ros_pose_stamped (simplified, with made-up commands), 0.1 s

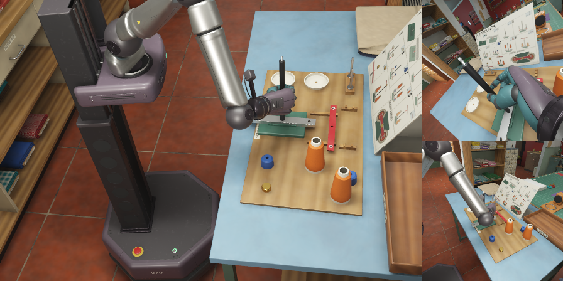R 529 -100 177, 5 91 -42, 100 -5 0, 0, tips 14 36 123, 16 59 126, 7 44 66, -9 40 58, -21 40 53. Base. Camera 465 -1248 1186, -10 68 -73, 99 3 -11
pose: {position: {x: 0.5293, y: -0.1005, z: 0.1766}, orientation: {x: -0.613, y: -0.579, z: -0.389, w: 0.371}}
gripper: {position: 0.0005}
thumb: {thumb_x: 0.0139, thumb_y: 0.0360, thumb_z: 0.1231}
index: {index_x: 0.0160, index_y: 0.0591, index_z: 0.1257}
middle: {middle_x: 0.0066, middle_y: 0.0439, middle_z: 0.0659}
ring: {ring_x: -0.0094, ring_y: 0.0404, ring_z: 0.0582}
little: {little_x: -0.0210, little_y: 0.0397, little_z: 0.0528}
base: {forward: 0.0000, left: 0.0000, turn_left: 0.000}

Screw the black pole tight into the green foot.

pose: {position: {x: 0.5295, y: -0.1006, z: 0.1760}, orientation: {x: -0.668, y: -0.515, z: -0.425, w: 0.328}}
gripper: {position: 0.0000}
thumb: {thumb_x: 0.0212, thumb_y: 0.0748, thumb_z: 0.1011}
index: {index_x: 0.0256, index_y: 0.0157, index_z: 0.0972}
middle: {middle_x: 0.0065, middle_y: 0.0438, middle_z: 0.0642}
ring: {ring_x: -0.0095, ring_y: 0.0405, ring_z: 0.0580}
little: {little_x: -0.0210, little_y: 0.0407, little_z: 0.0514}
base: {forward: 0.0001, left: 0.0000, turn_left: 0.000}
